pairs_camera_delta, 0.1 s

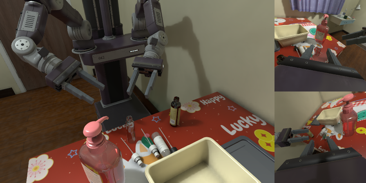R -137 5 543, 85 53 3, -42 70 -58, 52. L 4 3 579, -31 83 -46, -93 -16 34, 55. Camera 1147, -6 -83 -55

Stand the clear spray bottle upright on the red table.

done
